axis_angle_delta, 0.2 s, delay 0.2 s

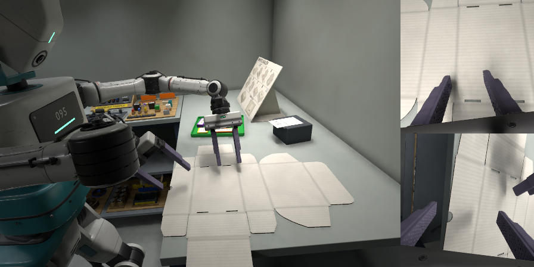R 392 59 41, 57 18 -80, 82 -5 57, 110. L 582 117 41, 5 -54 -84, -100 -8 -1, 58. Base. Camera 509 -562 467, -2 91 -42, 100 -2 -10

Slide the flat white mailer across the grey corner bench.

right position: 4.9 -7.8 3.6; rotation: -0.64 0.67 -0.36 4.0; gripper: 7.8
left position: 1.9 4.8 1.1; rotation: 0.82 -0.58 0.00 14.5; gripper: 3.6
base: 0.0 0.0 0.0
